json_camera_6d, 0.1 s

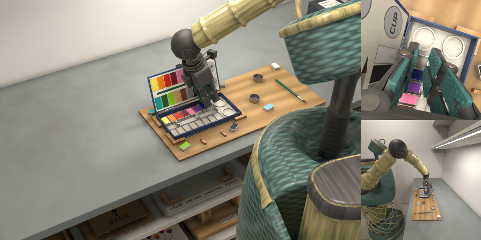R 87 -71 1660, 31 60 74, 49 56 -67, 18. Camera 1827, -1 -77 -64
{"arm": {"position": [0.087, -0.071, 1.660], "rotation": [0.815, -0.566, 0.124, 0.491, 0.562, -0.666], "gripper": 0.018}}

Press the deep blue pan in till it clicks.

{"arm": {"position": [0.087, -0.071, 1.660], "rotation": [0.815, -0.566, 0.124, 0.491, 0.562, -0.666], "gripper": 0.000}}
